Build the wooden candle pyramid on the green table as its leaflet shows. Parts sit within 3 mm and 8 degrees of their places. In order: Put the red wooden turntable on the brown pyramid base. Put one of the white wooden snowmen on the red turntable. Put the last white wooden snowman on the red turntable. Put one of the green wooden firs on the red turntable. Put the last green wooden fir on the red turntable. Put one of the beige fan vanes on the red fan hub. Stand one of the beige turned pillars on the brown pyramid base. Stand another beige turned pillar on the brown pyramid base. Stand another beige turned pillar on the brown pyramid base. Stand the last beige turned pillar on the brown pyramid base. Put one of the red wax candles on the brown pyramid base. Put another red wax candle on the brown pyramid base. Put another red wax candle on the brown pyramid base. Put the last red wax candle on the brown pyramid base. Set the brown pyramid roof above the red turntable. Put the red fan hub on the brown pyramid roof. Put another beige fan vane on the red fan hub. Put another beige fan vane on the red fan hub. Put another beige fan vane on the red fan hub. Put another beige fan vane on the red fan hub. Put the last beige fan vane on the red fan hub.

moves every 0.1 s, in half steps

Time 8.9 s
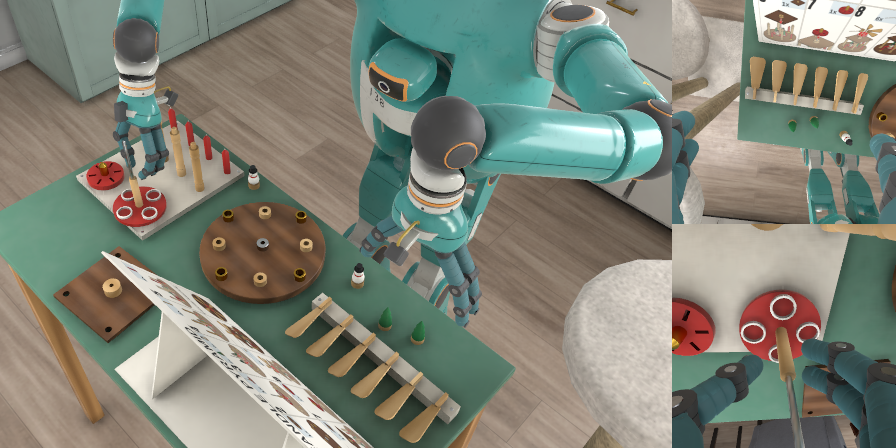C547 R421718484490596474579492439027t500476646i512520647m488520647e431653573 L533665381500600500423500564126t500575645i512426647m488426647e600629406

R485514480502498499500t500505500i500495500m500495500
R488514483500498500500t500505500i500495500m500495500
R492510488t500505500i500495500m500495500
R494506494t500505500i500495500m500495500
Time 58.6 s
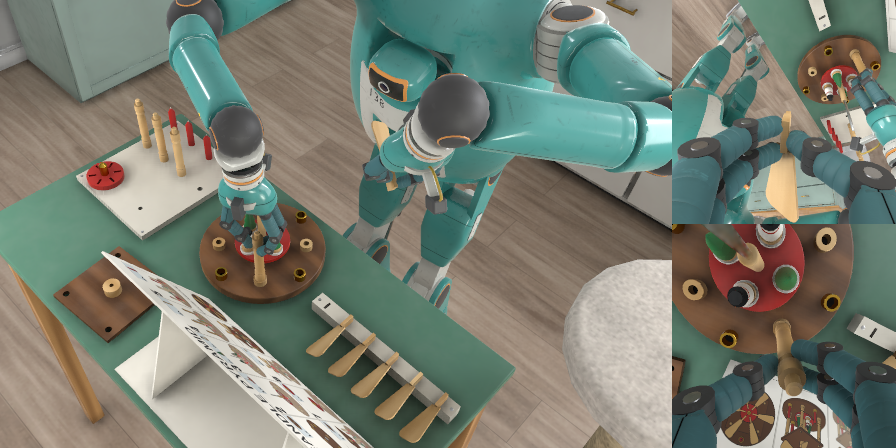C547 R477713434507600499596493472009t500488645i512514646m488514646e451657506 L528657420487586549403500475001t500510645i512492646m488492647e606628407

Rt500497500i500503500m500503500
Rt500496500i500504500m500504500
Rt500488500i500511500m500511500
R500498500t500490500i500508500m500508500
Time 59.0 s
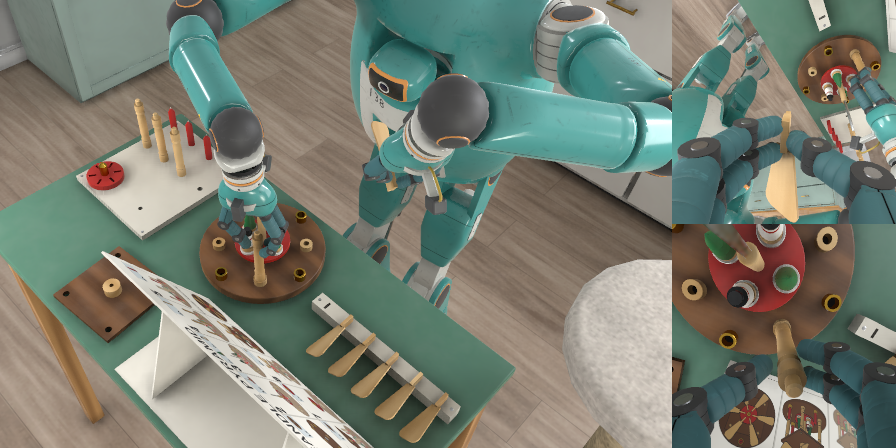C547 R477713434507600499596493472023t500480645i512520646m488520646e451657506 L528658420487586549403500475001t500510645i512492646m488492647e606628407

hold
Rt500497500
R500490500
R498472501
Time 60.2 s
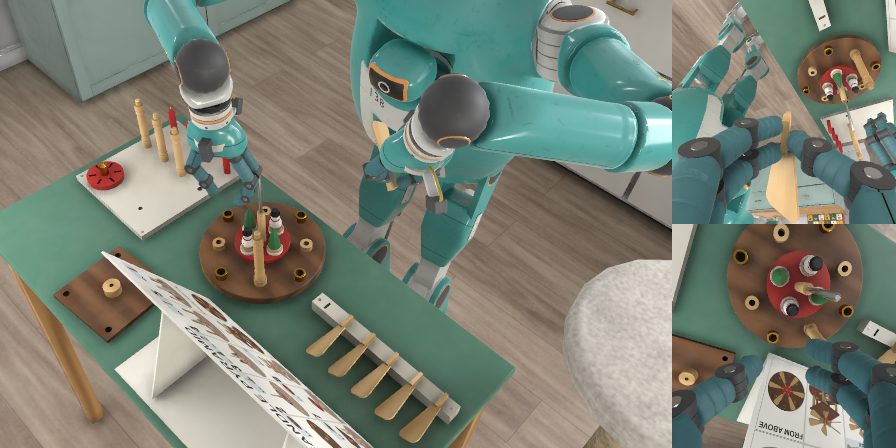C547 R464693447506600498596493472032t500475645i512524646m488524646e443647516 L528658420487586549403500475001t500510645i512492646m488492647e606628407

R430492581
R434498581
R438502584
R441506589e471492596
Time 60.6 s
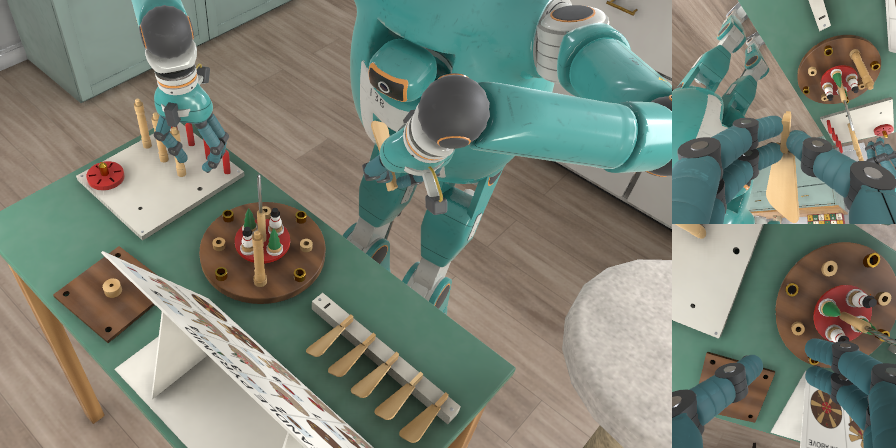C547 R450693466506600498596494472032t500475645i512524646m488524646e434647536 L528658420487586549403500475001t500510645i512492646m488492647e606628407

R447512592500500500500
R451516592
R457522592
R460526596
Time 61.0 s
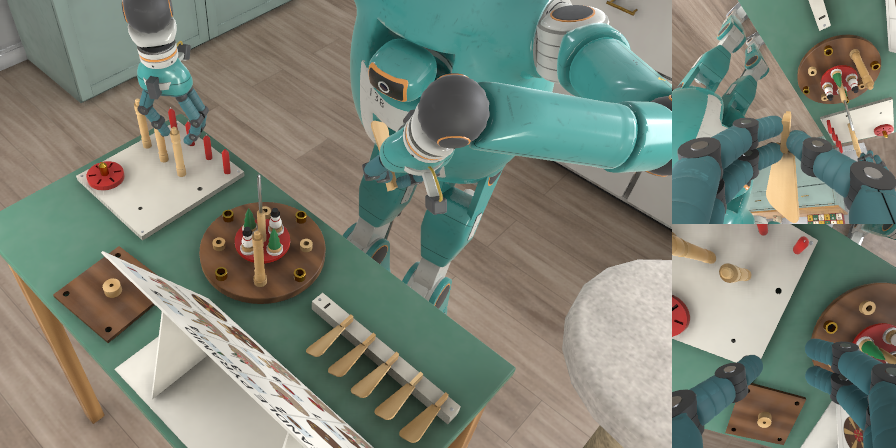C547 R440697486506600498596494472032t500475645i512524646m488524646e430646558 L528657420487586549403500475001t500510645i512492646m488492647e606628407

R466534592500500500500
R468544587
R476550567
R487548536
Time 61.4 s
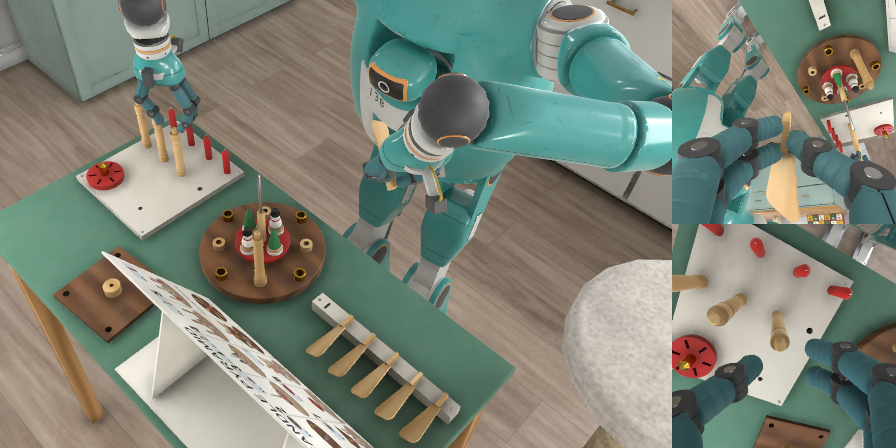C547 R435706503506600498596494472032t500475645i512524646m488524646e432645577 L528657420487586549403500475001t500510645i512492646m488492647e606628407

R496536512
R499516503
hold
hold
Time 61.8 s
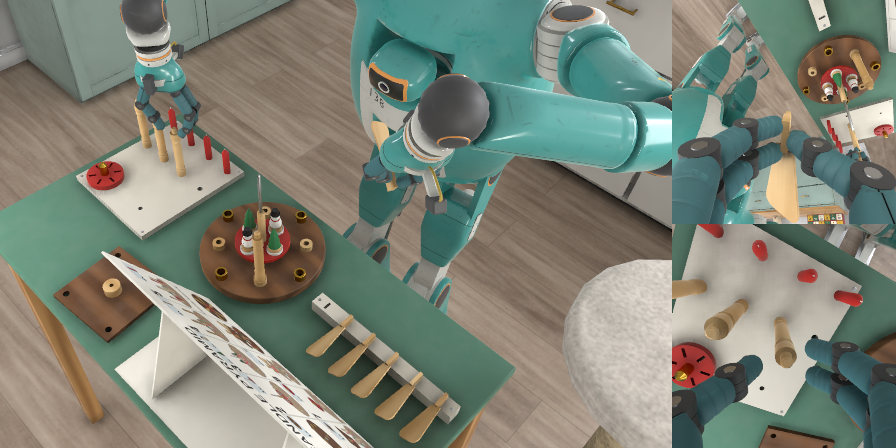C547 R434710503506600498596494472032t500475645i512524646m488524646e432646578 L528657420487586549403500475001t500510645i512492646m488492647e606627407

R500510500t500508500i500492500m500493500e499496498
R500522500t500512500i500489500m500489500
R500528500t500512500i500489500
R500528500t500501500i500499500m500499500
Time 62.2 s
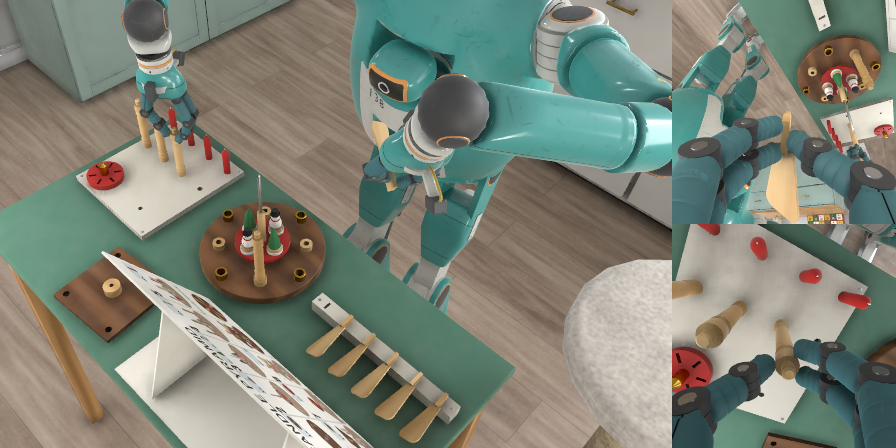C547 R434714504506600498596494472012t500486646i512514647m488515646e432646578 L528657420487586549403500475001t500510645i512492646m488492647e606628407

R500524500t500505498i500496499m500496499
R500518500t500501500i500499500m500498500
R500512500t500507498i500495499m500496499
R500508500t500509497i500493498m500494498
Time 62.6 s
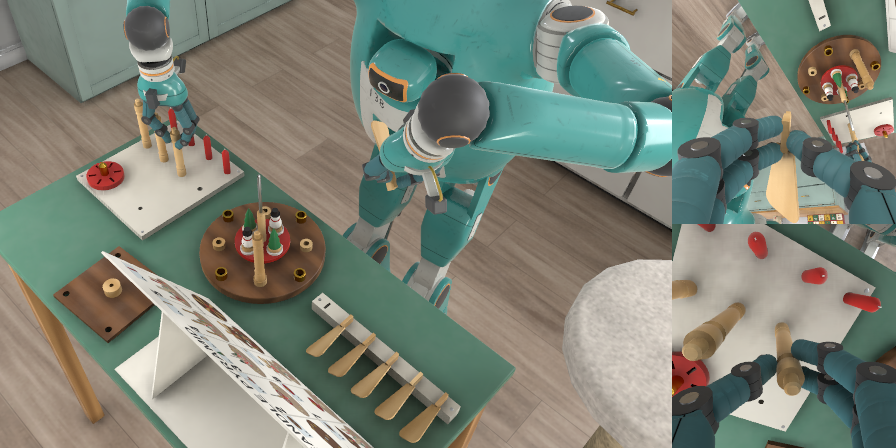C547 R434718504506600498596494472009t500487645i512513646m488514646e432648578 L528657420487586549403500475001t500510645i512492646m488492647e606628407

Rt500513495i500491497m500492497
Rt500511495m500492497
Ri500491496m500491497
Ri500490496
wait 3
R500500500
R500484500
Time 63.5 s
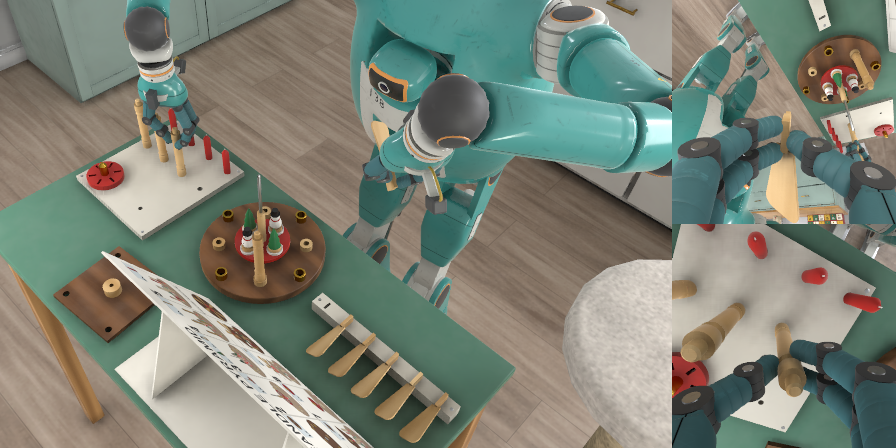C547 R434718504506600498596494472007t500489644i512512646m488513646e432648578 L528658420487586549403500475001t500510645i512492646m488492647e606628407

R504464499
R518452492
R537450483
R559452474
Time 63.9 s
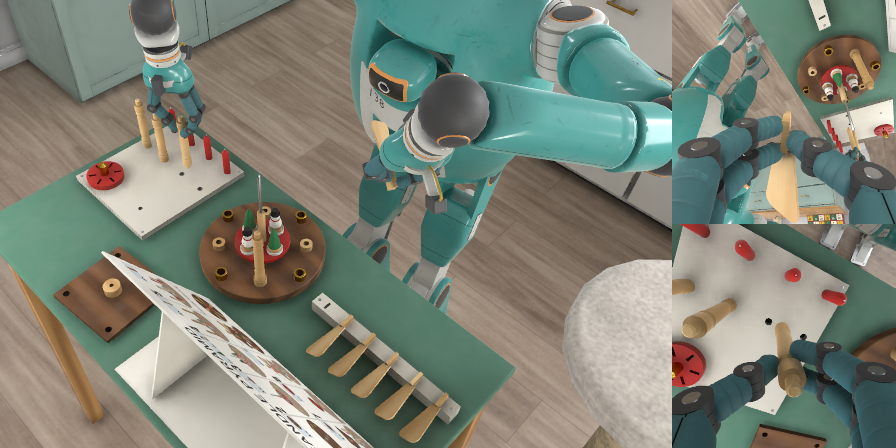C547 R440708501506600498596494472007t500489644i512512646m488513646e432645577 L528657420487586549403500475001t500510645i512492646m488492647e606628407

R576452464
R585460459
R588468454500500500500
R586474450e496502419
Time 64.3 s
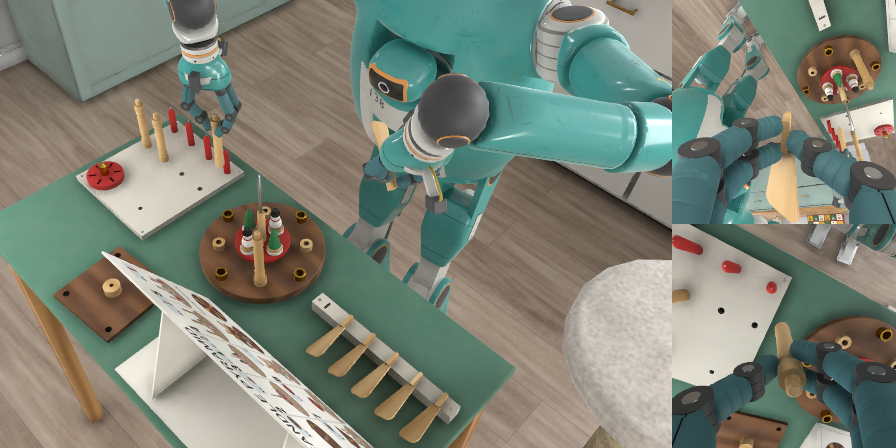C547 R458699492505600498596494472007t500489644i512512646m488513646e430646565 L528657420487586549403500475001t500510645i512492646m488492647e606628407

R585478446e502500411
R584484442
R582488436
R579496433
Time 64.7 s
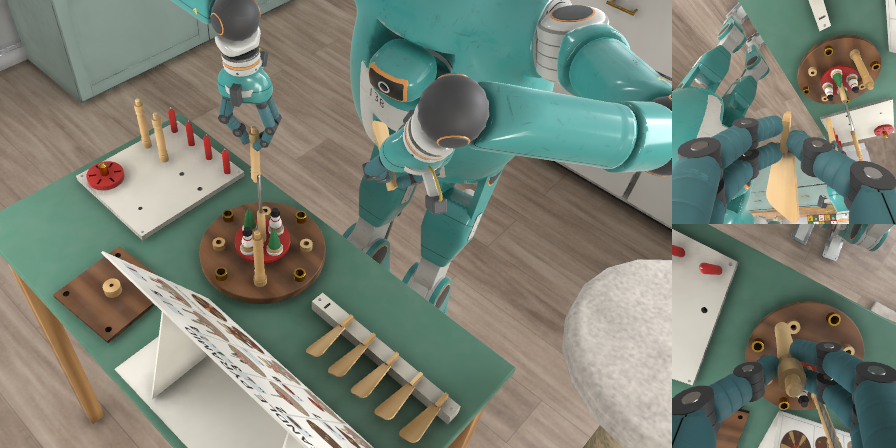C547 R476696479505600498596494472007t500489644i512512646m488513646e432647544 L528658420487586549403500475001t500510645i512492646m488492647e606628407

R575498428
R572504425
R569510424
R564522428
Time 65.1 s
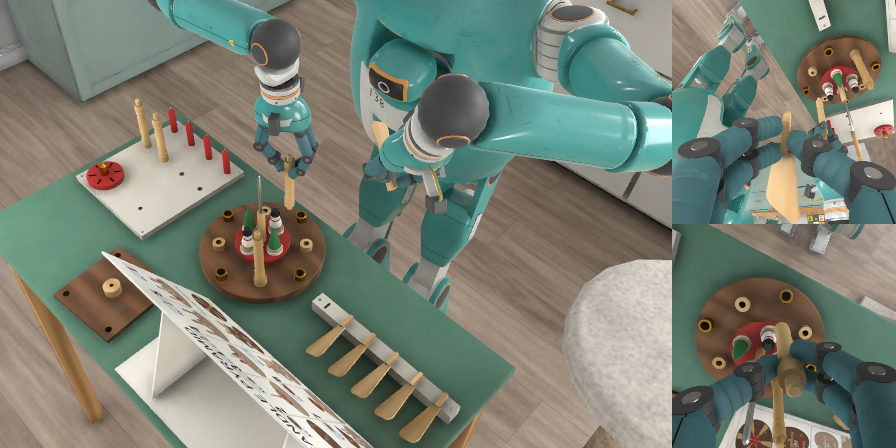C547 R491698462506600498596494472007t500489644i512512646m488513646e439649522 L528657420487586549403500475001t500510645i512492646m488492647e606628407

R554534435
R533540459
R513540483
R501526497
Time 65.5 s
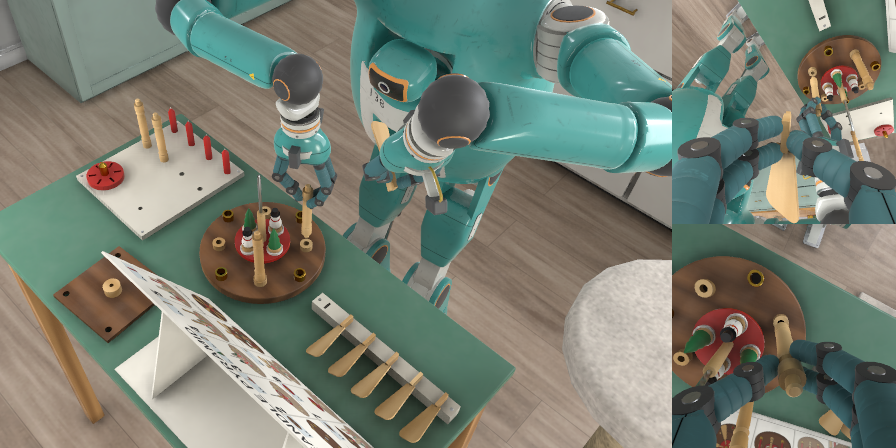C547 R497706455506600498596494472007t500489644i512512646m488513646e446654511 L528657420487586549403500475001t500510645i512492646m488492647e606628407

R500510500
R500500500
hold
R500500500
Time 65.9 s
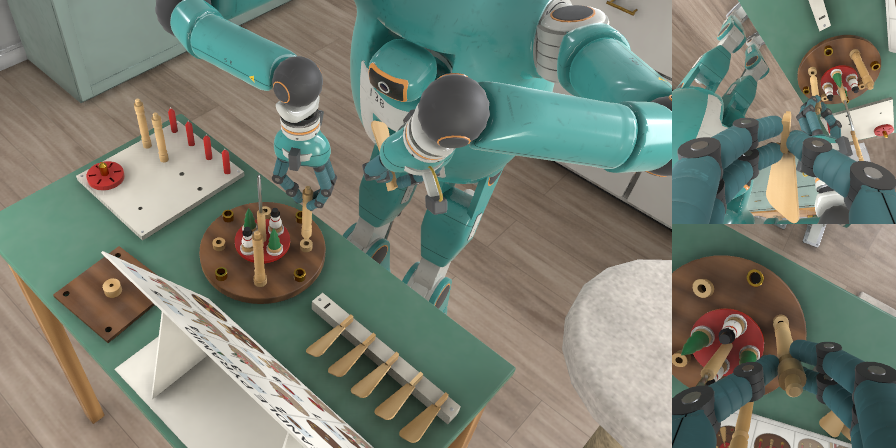C547 R497707455506600498596494472007t500489644i512512646m488513646e446655512 L528657420487586549403500475001t500510645i512492646m488492647e606628407

R500508500
R501514497e500500500
R501516497
R500514500
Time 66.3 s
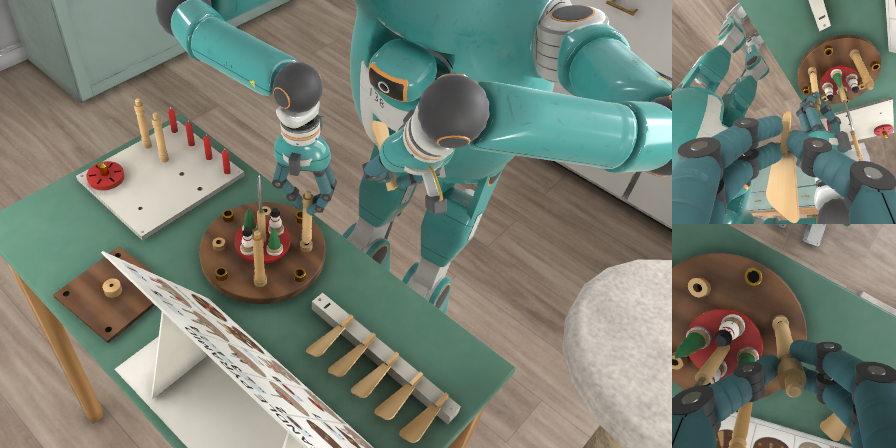C547 R497709454506600498596494472007t500489644i512512646m488513646e446655512 L528657420487586549403500475001t500510645i512492646m488492647e606627407

R500514500
R500512500
hold
hold
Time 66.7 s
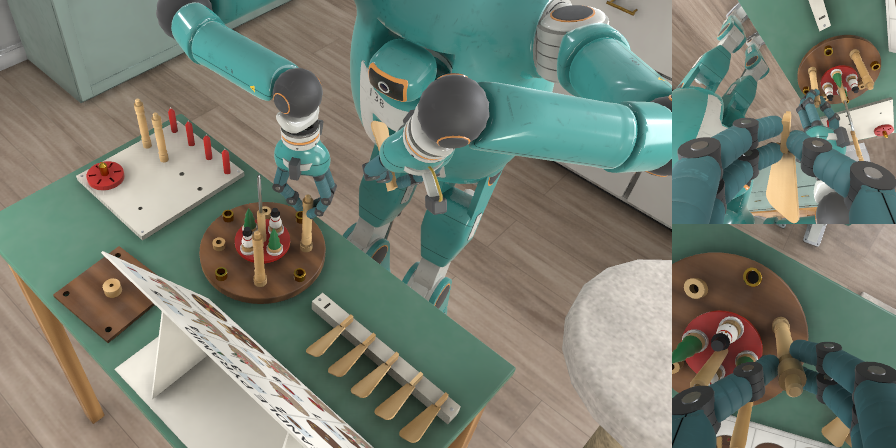C547 R497711454506600498596494472007t500489644i512512646m488513646e446656512 L528657420487586549403500475001t500510645i512492646m488492647e606628407

R500500500
hold
R500502500t500508497i500493498m500493498
R498508501501500497500t500503499i500498499m500498499
R496514499503500497500t500499500i500501500m500501500
R496510499503500497500t500498500i500502500m500502500
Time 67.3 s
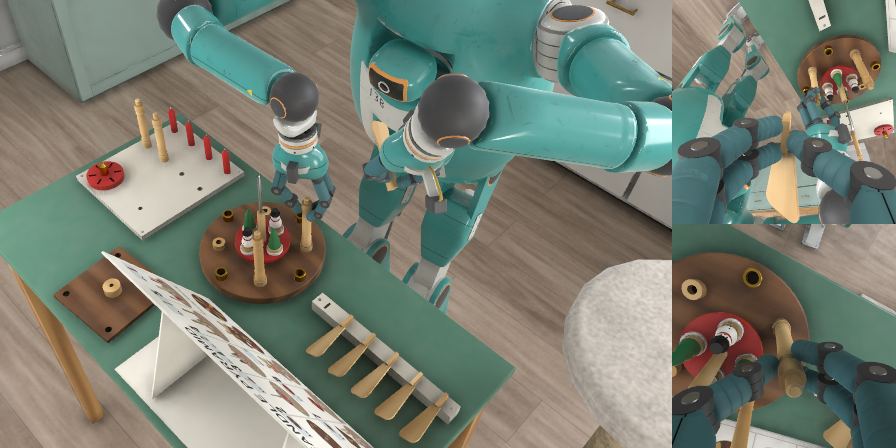C547 R497713454507600499596493472009t500488645i512514646m488514646e446657512 L528657420487586549403500475001t500510645i512492646m488492647e606628407

R500504500t500497500i500503500m500503500
Rt500496500i500504500m500504500
Rt500489500i500510500m500510500
Ri500508500m500508500
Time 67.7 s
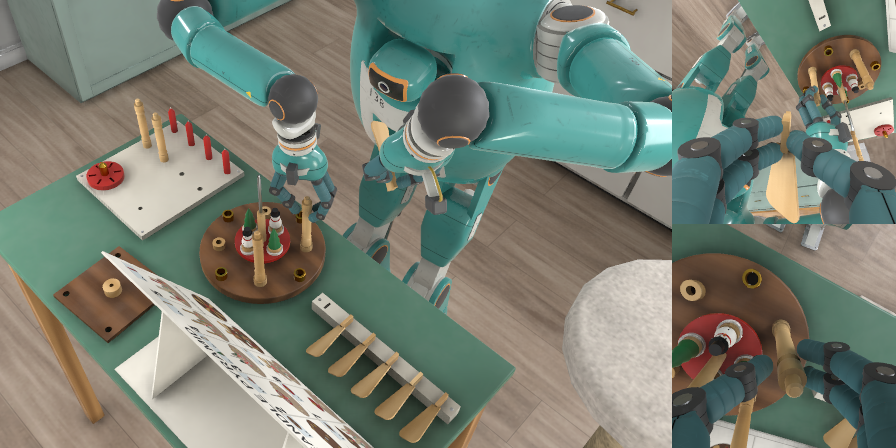C547 R497713454508600500596492472022t500481645i512520646m488520646e446658512 L528658420487586549403500475001t500510645i512492646m488492647e606628407

hold
hold
R498488501
R498470501
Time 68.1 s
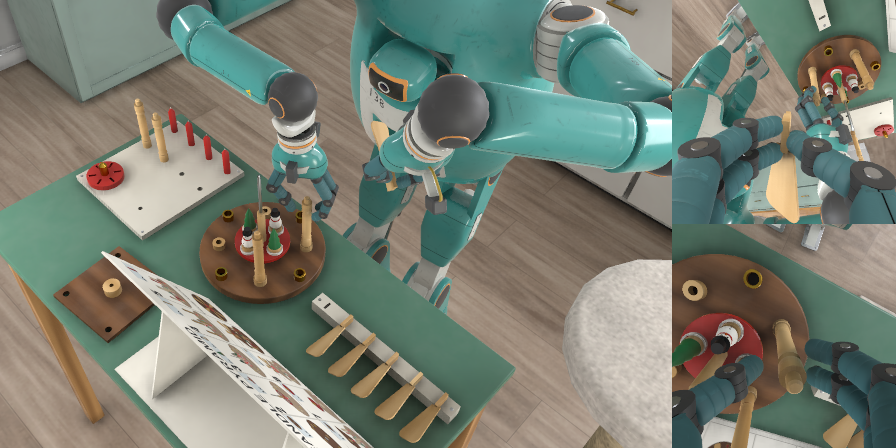C547 R497712454508600499596492472031t500476645i512524646m488524646e446657512 L528658420487586549403500475001t500510645i512492646m488492647e606628407

R497456499
R496452499
R491452505
R483448512 Lt500490496m500509496
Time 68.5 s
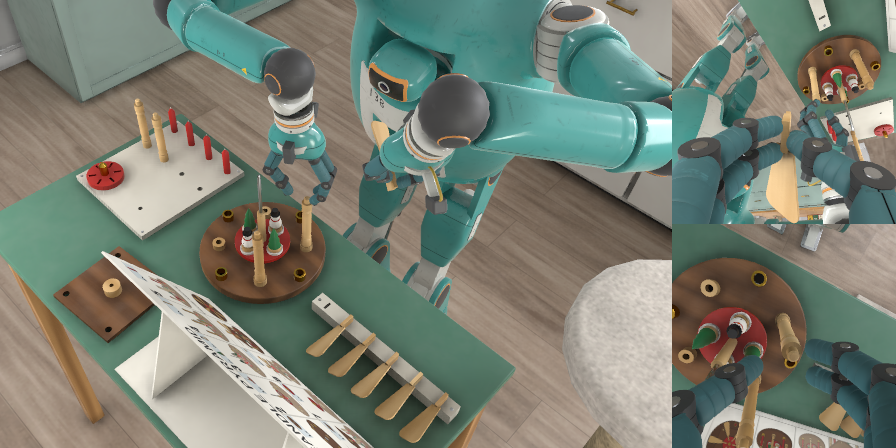C547 R495701455508600499596492472031t500476645i512524646m488524646e445652512 L528657420487586549403500475001t500510645i512492646m488492647e606628407

R463452529
R440462548
R424474562
R419484567501500502500
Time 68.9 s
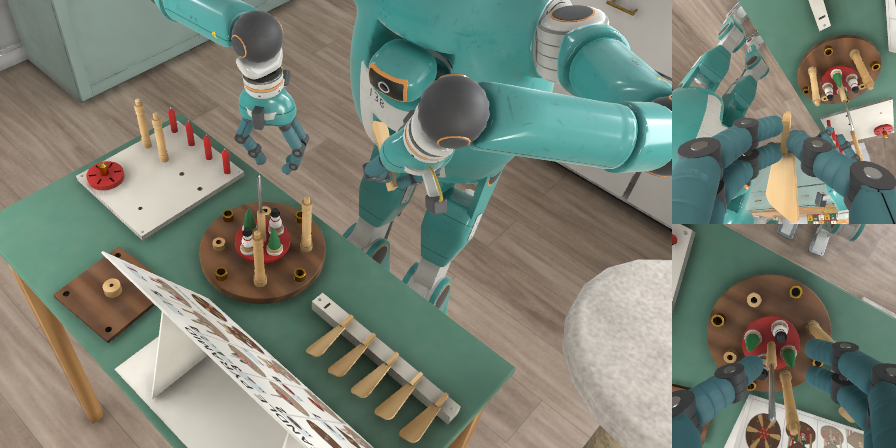C547 R482693466508600499596492472031t500476645i512524646m488524646e438648524 L528657420487586549403500475001t500510645i512492646m488492647e606628407

R417492566e462486595
R419496565e468486599
R419500565500500500500e476490599
R417504568
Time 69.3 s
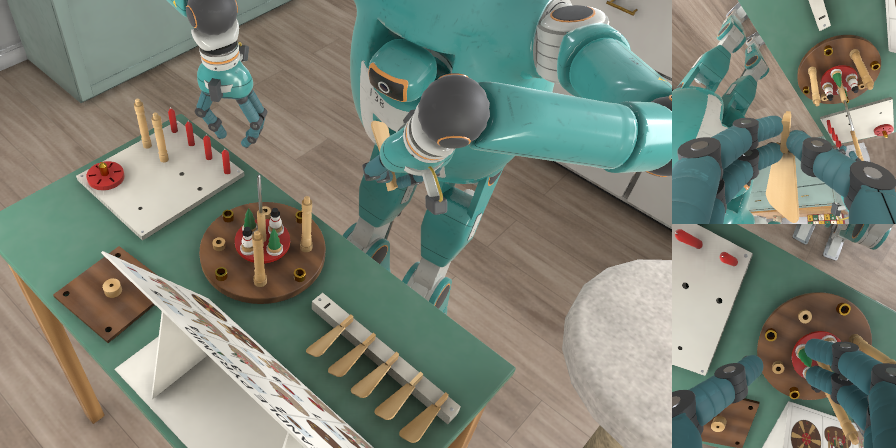C547 R464693481507600499596493472031t500476645i512524646m488524646e431645546 L528657420487586549403500475001t500510645i512492646m488492647e606628407

R417508566501500502500
R417510566499500503500
R419514565
R419516565
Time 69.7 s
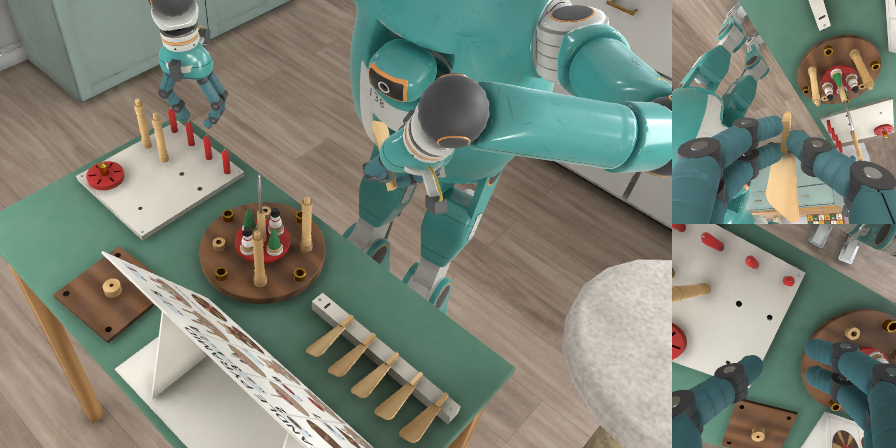C547 R447695495506600498596493472031t500476645i512524646m488524646e430644567 L528657420487586549403500475001t500510645i512492646m488492647e606628407

R419520565
R421526565
R424534562
R429542558e517482549
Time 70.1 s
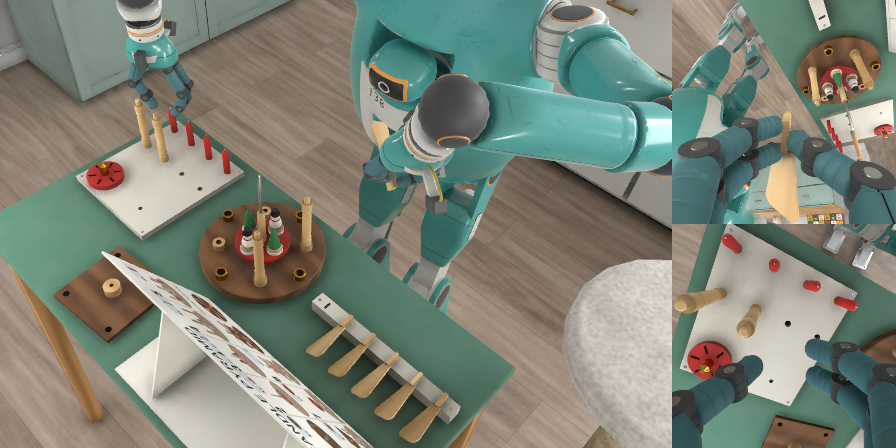C547 R430702509506600498596493472031t500476645i512524646m488524646e434641582 L528657420487586549403500475001t500510645i512492646m488492647e606628407

R447548543e511490534
R472546524499500503500e505504515
R491536510t500499501
R496510501
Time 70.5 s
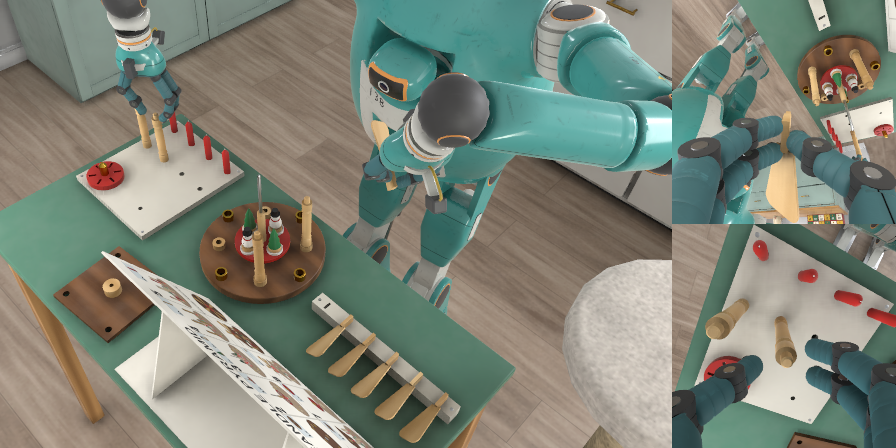C547 R424709514505600497596494472032t500475645i512524646m488524646e435641587 L528657420487586549403500475001t500510645i512492646m488492647e606627407

hold
hold
R501502497t500501500
R499510498t500510500i500491501m500492501
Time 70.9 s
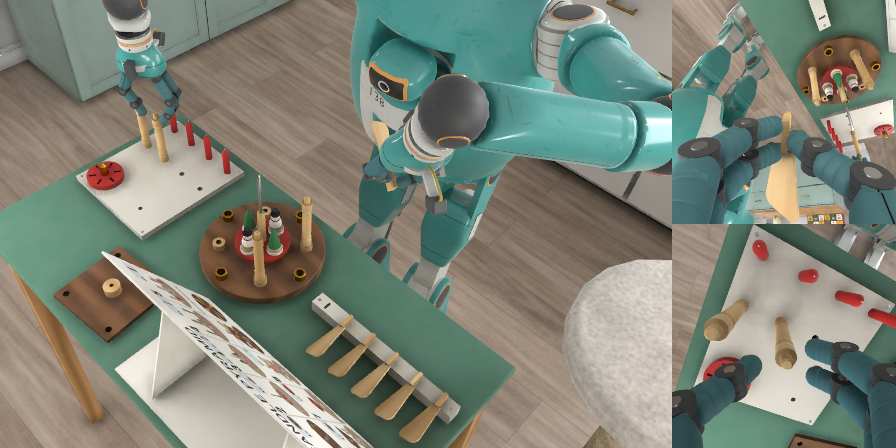C547 R424710514505600497596494472032t500475646i512524646m488524646e435641587 L528658420487586549403500475001t500510645i512492646m488492647e606627407

R500520500t500513500i500489501m500489501
R500526500t500512500i500488500m500489500
R501528497t500506500i500493500m500494500
R502524499t500502499i500497499m500498499
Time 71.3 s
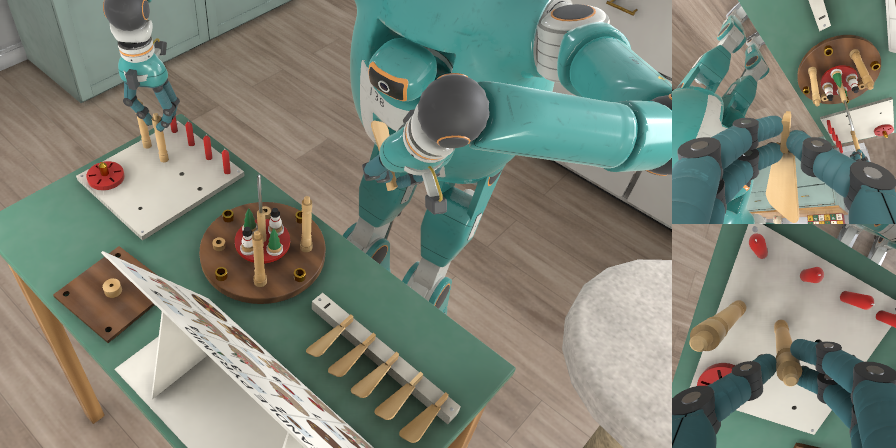C547 R424716514505600498596494472010t500486646i512513647m488514647e435643586 L528657420487586549403500475001t500510645i512492646m488492647e606627407

R500520500t500506497i500496498m500496498
R500512500t500510495i500493497m500492497
R500506500t500511495i500492497m500491497
R500504500t500511495i500492497m500491497
Ri500491497
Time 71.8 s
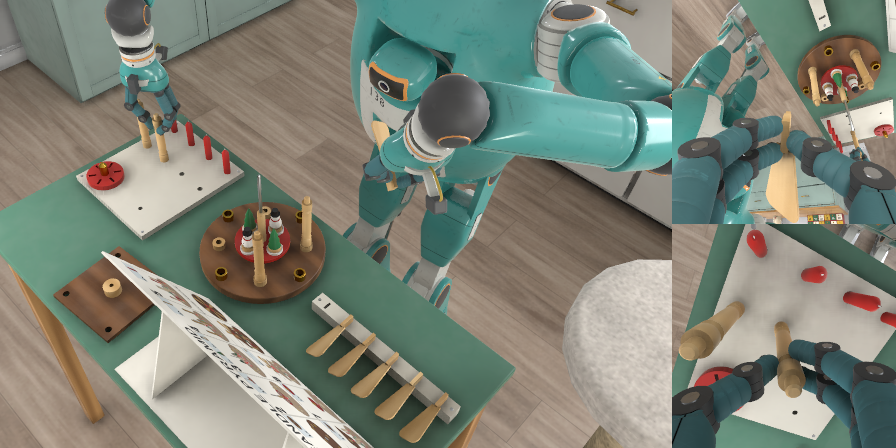C547 R424718513505600497596494472007t500488644i512511646m488513646e434644586 L528658420487586549403500475001t500510645i512492646m488492647e606627407

Rm500491497
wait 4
R500500500
R500484500
R501462497
R510446480
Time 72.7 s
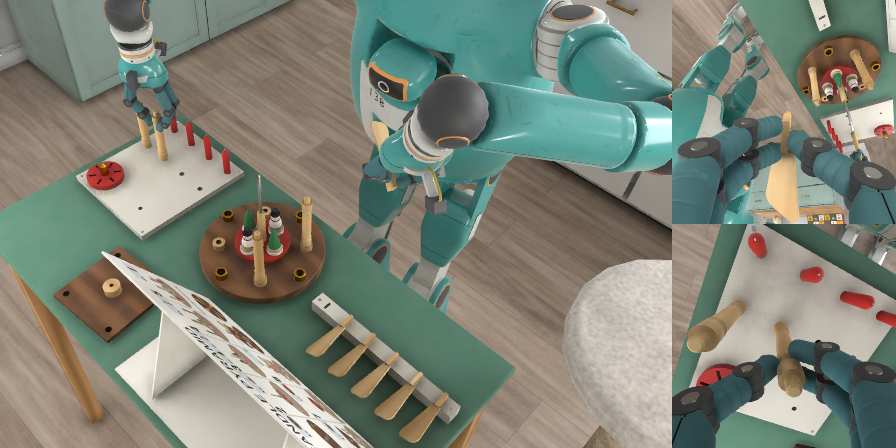C547 R424714513505600497596494472007t500488644i512511646m488513646e435643586 L528658420487586549403500475001t500510645i512492646m488492647e606627407

R524444458
R539450434
R548456416
R553464408
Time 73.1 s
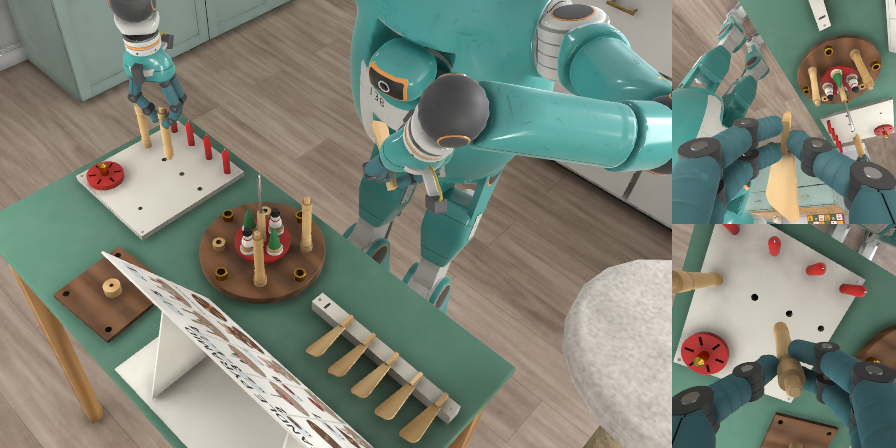C547 R432703500505600497596494472007t500488644i512511646m488513646e432645576 L528657420487586549403500475001t500510645i512492646m488492647e606627407

R555472406
R555482406e493512399
R555490406e501510396
R557496405e509512396
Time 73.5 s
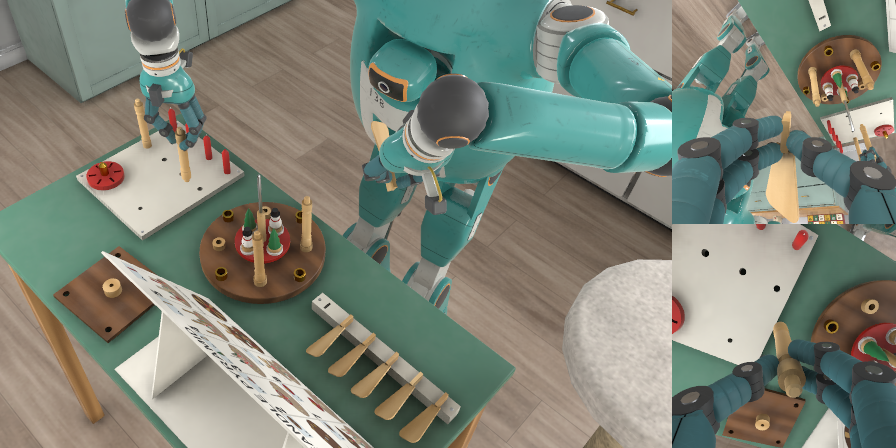C547 R443699480505600498596494472007t500488644i512511646m488513646e430648554 L528658420487586549403500475001t500510645i512492646m488492647e606628407

R556502403e516512397
R555516407
R552526415
R538532437
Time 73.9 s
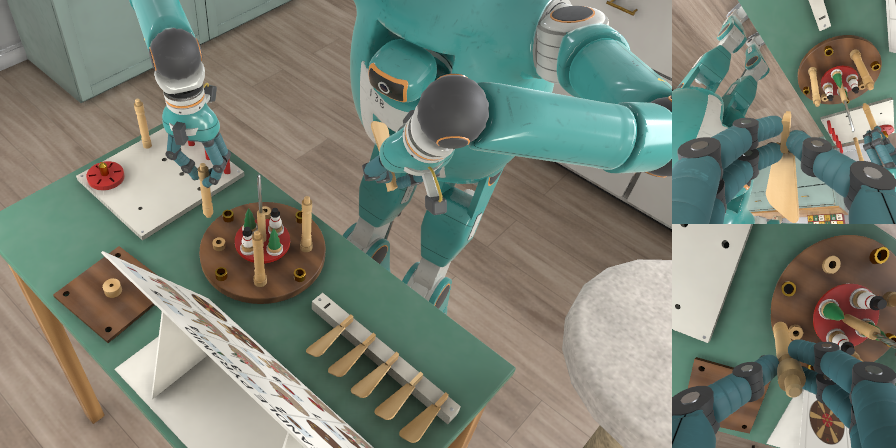C547 R455701459505600498596494472007t500488644i512511646m488513646e435651532 L528658420487586549403500475001t500510645i512492646m488492647e606628407

R521536463
R508524485
hold
hold
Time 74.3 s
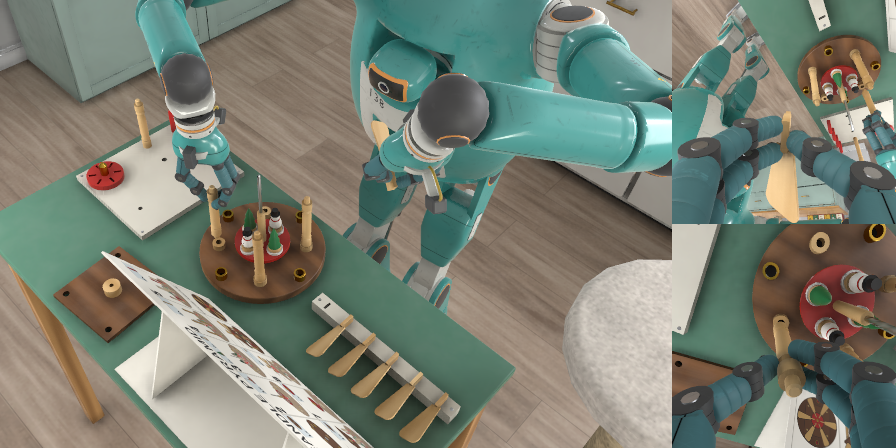C547 R457706454505600498596494472007t500488644i512511646m488513646e437654527 L528657420487586549403500475001t500510645i512492646m488492647e606628407

hold
R502508499499500498500
R502516499499500496500
R499518498
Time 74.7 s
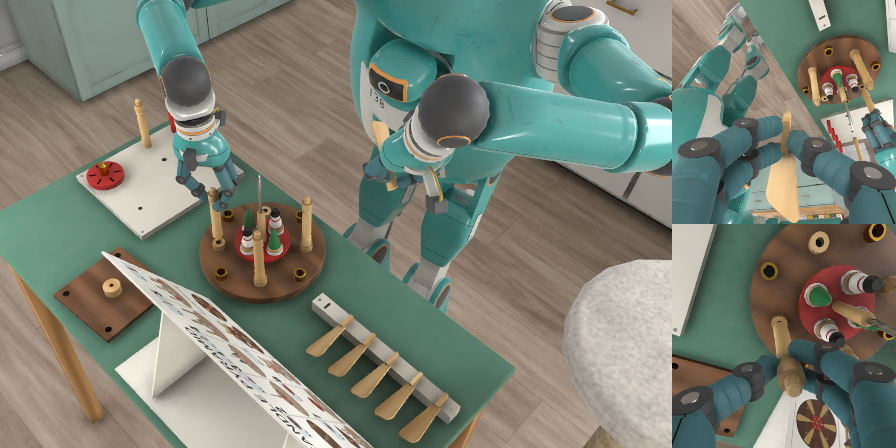C547 R458708454507600497596493472007t500488644i512511646m488513646e437655528 L528657420487586549403500475001t500510645i512492646m488492647e606628407

R499514498
R500512500
R501512502
hold
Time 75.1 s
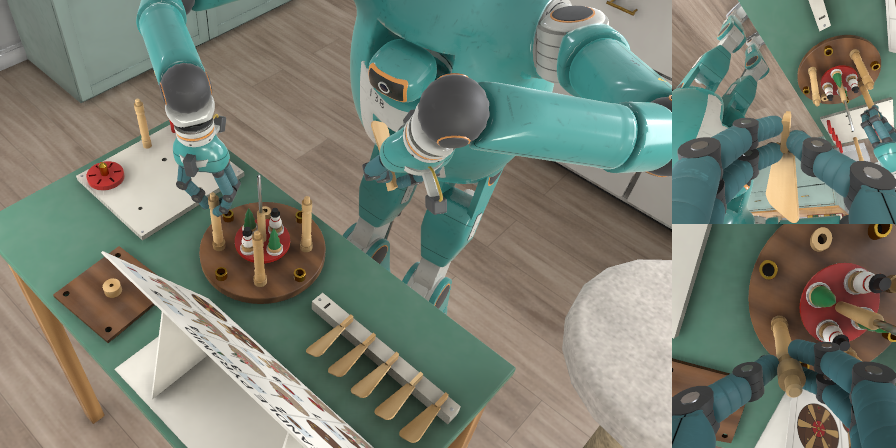C547 R458711454507600497596492472007t500488644i512511646m488513646e437657528 L528657420487586549403500475001t500510645i512492646m488492647e606628407

R500504500
hold
hold
R498506501499500498500t500508497i500493497m500493497
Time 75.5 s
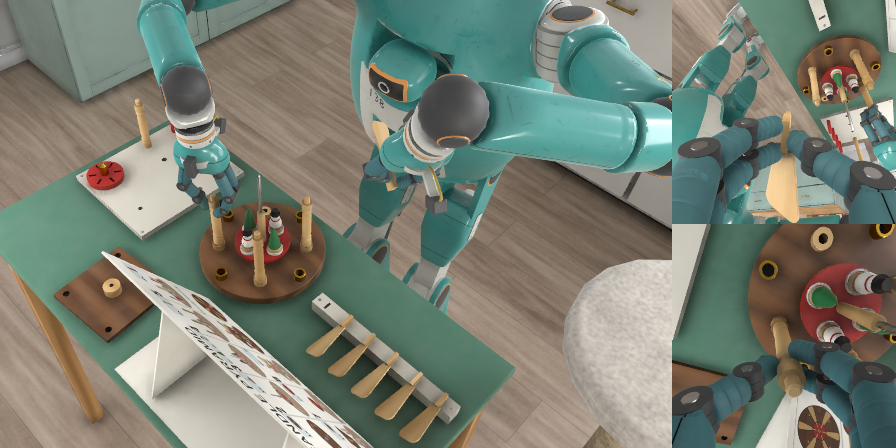C547 R458711454507600497596492472007t500488644i512511646m488513646e437657528 L528657420487586549403500475001t500510645i512492646m488492647e606628407

R498512501497500497500t500503499i500498499m500498499
Rt500499500i500501500m500501500
R498504501t500498500i500502500m500502500
Rt500496500i500503500m500503500
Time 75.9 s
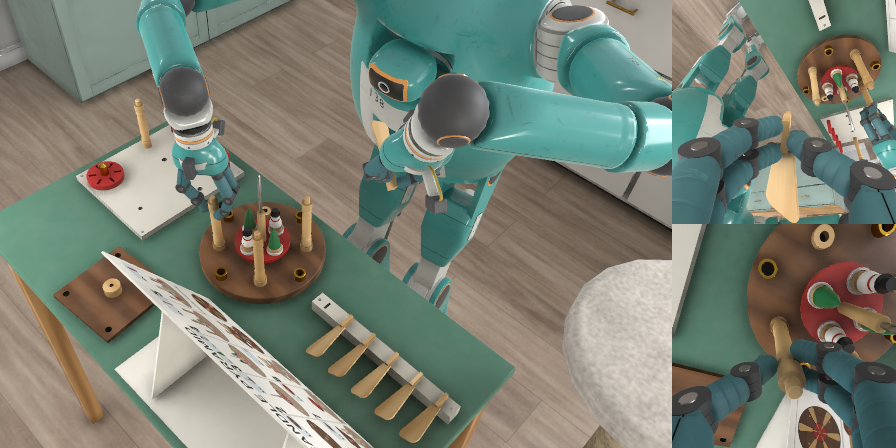C547 R457713454508600495596491472011t500486645i512513647m488515646e436658529 L528658420487586549403500475001t500510645i512492646m488492647e606628407

Rt500496500i500504500m500504500
Rt500489500i500512500m500510500
Ri500510500m500508500
Ri500507500
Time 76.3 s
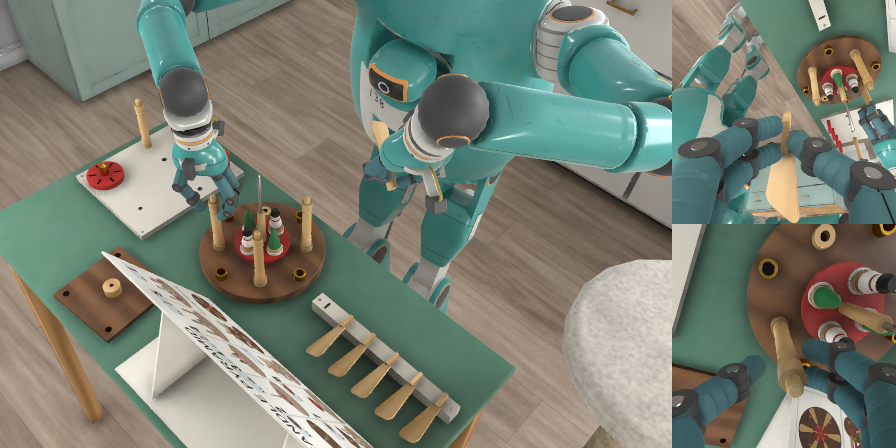C547 R457713454508600496596491472027t500478645i512521647m488522646e436658529 L528657420487586549403500475001t500510645i512492646m488492647e606628407

hold
Rt500499501 Lm500508497
hold
hold
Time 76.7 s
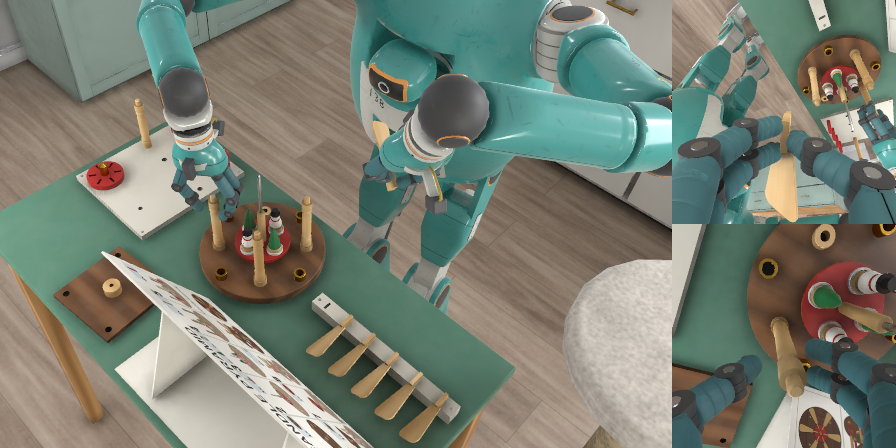C547 R457713454508600496596491472032t500475646i512524647m488524646e436658529 L528657420487586549403500475001t500510645i512492646m488492647e606628407

hold
R500496500
R498480501
R497464503
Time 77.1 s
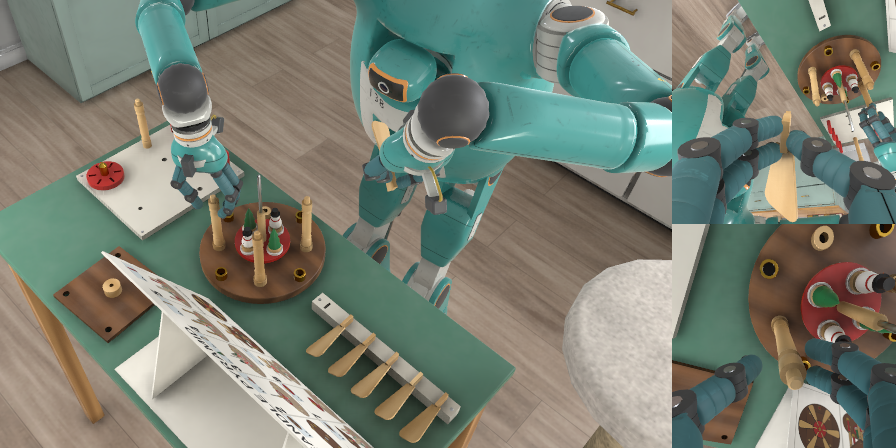C547 R457710455508600496596491472032t500475646i512524647m488524646e436657529 L528658420487586549403500475001t500510645i512492646m488492647e606628407

R497454503
R497452503
R491450510
R484448522502502499500
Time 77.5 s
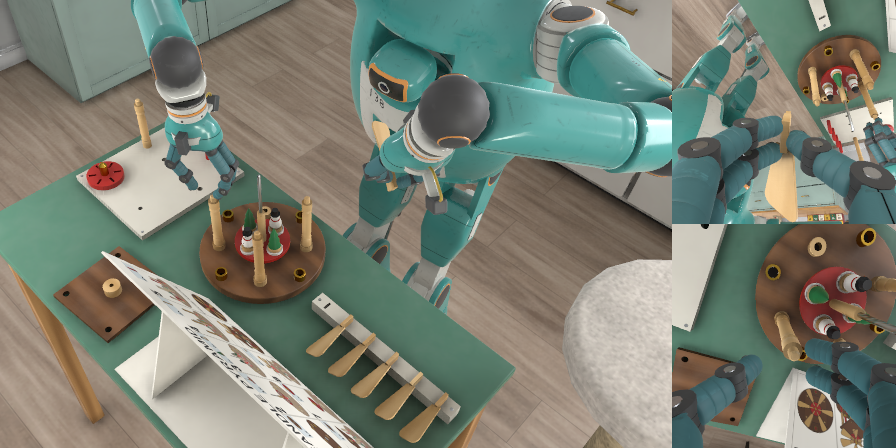C547 R455699456508600495596491472032t500475646i512524647m488524646e436653530 L528657419487586549403500475001t500510645i512492646m488492647e606628407

R468456549502504499500e484468547
R453466573501506502500
R445478586501506502500
R444490591502506499500
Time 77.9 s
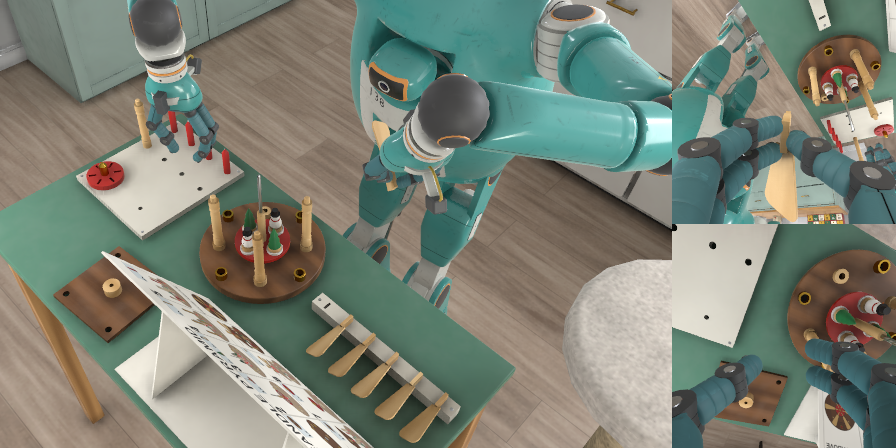C547 R446693472507600496594492468032t500475646i512524647m488524646e432647544 L528658420487586549403500475001t500510645i512492646m488492647e606627407

R443496589502506499500
R443500589501506502500
R445506588501506502500
R444510591502506499500
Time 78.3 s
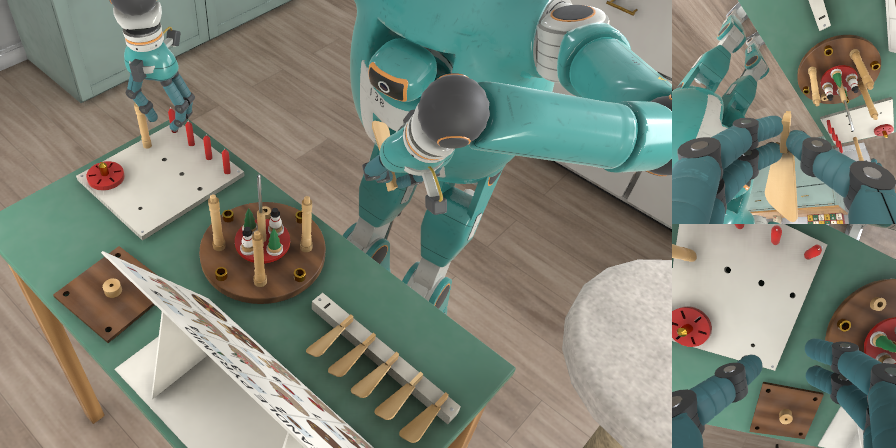C547 R435693489506600496593493464032t500475646i512524647m488524646e430645565 L528657420487586549403500475001t500510645i512492646m488492647e606627407

R443514589502506499500e512476587
R443518589503508501500 Le503494501
R447524586503506501500
R447528586501506502500
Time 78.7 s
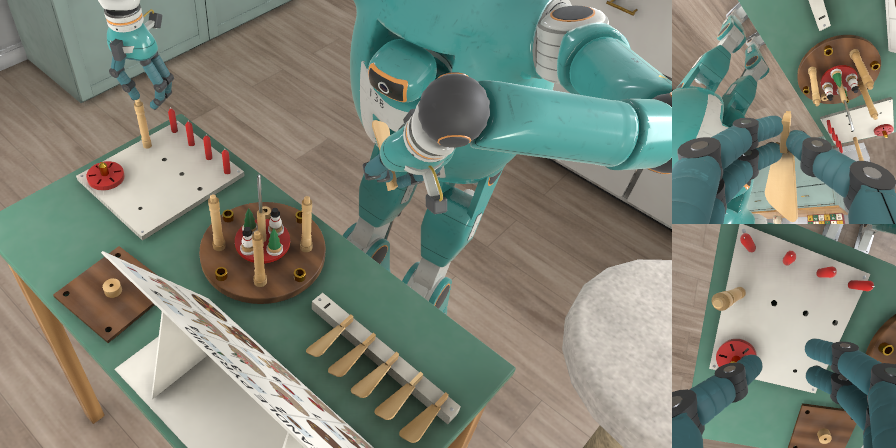C547 R422698511506600496591493459032t500475646i512524647m488524646e434639583 L528657420487586549403500475001t500510645i512492646m488492647e606627407

R450542582501506502500
R457548572500506500500
R471550546
R486544520
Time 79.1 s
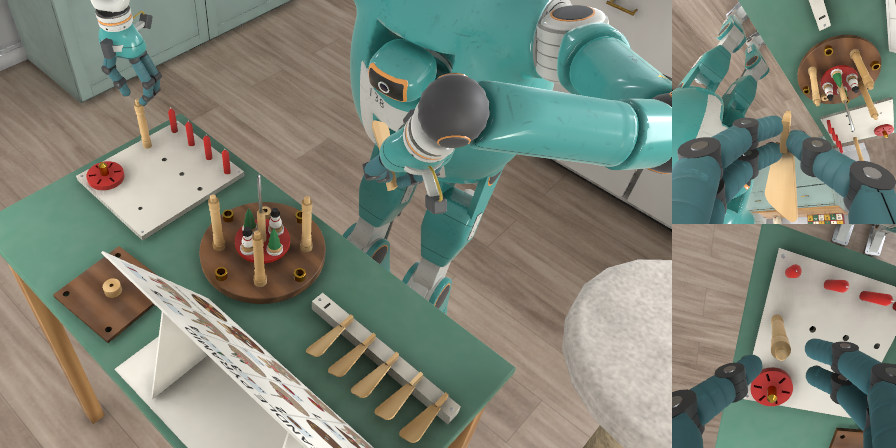C547 R414708524506600496590493456032t500475646i512524647m488524646e438637593 L528657420487586549403500475001t500510645i512492646m488492647e606627407

R496526506501500502500
hold
R502500499
hold
